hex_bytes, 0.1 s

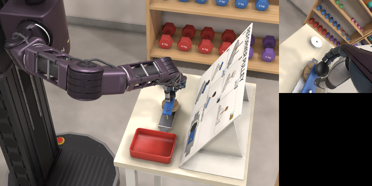R 76 981 1059, 0 100 -2, 36 1 93, 43, tips 13 12 104, 20 67 105, 5 67 106, -8 34 51, -18 34 46. Base. Camera 1063, -2 68 74, 100 3 0

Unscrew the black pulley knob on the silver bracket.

8077FA7FA80F8018E97608008008008008008008008008008008008007F680C7FB800800800
